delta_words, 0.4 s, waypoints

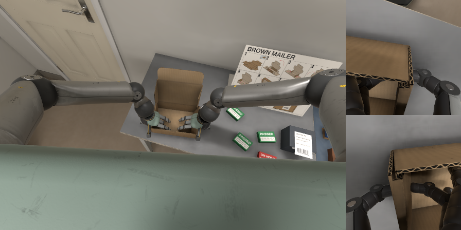R 117 804 294, -12 99 9, -98 -13 14, 19, tips 0 -19 128, 23 81 143, 0 17 130, -23 81 143. L -101 810 311, 5 100 8, -100 4 8, 5, tips 0 11 128, 23 -84 142, 0 -11 130, -23 -80 145. Base. Head 3 66. Camera 822, 0 91 41, 100 0 0

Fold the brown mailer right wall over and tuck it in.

R right 5 up 1 near 1 tipaway 0 close 19t500513494i500498501m500477487r500497502 L down 5 near 1 tipleft 1 close 5t500487491i500504502m500517491r500501500 E499499
